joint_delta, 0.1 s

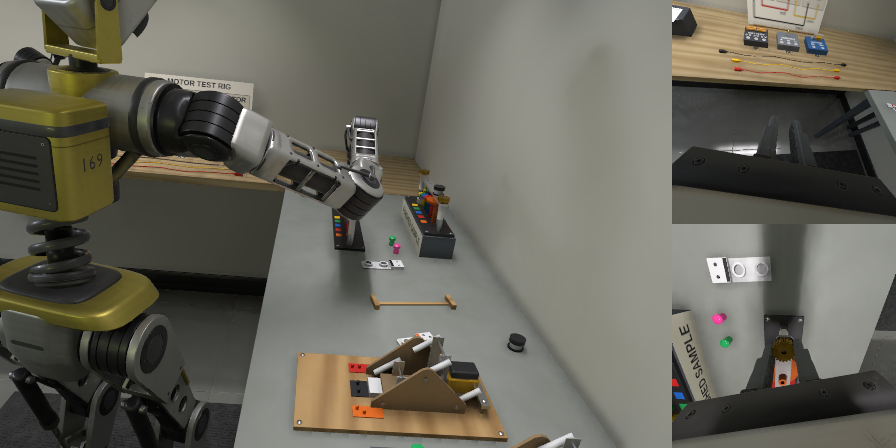R joints 48 49 -32 79 -121 106 162, 490 -398 103, 0 1 -100, -50 87 0, 27. L joints 18 47 8 129 -138 90 24, 476 350 253, 79 3 -62, 3 -100 0, 17. Torso joints 411. Base. Camera -684 -571 535, 91 17 -37, 22 -97 10

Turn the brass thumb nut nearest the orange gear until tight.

R499498500497498498504473 L501500498499500500500500
